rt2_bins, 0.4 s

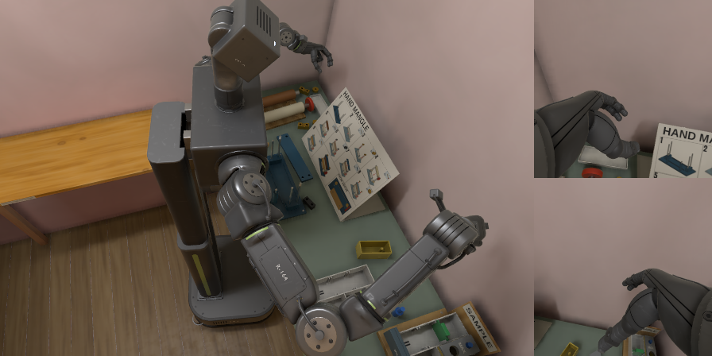R 552 -281 1320, 9 42 -90, 100 -3 8, 81, tips 13 -11 103, 20 89 104, 5 90 105, -9 34 56, -18 32 50. L 415 473 1161, 45 -57 -69, -78 -62 1, 44, tips 13 -11 104, 20 -68 105, 5 -68 105, -9 -34 56, -18 -33 50. Base. Camera 65 -600 2050, 8 55 -83, 100 -9 3

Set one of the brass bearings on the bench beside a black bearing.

0 128 128 128 128 128 128 0 128 128 128 128 128 128 128 128 128 128 128 128 128 128 128 125 175 70 154 152 141 116 128 128 128 128 128 128 128 128 128 128 128 128 128 128 128 128 128 128
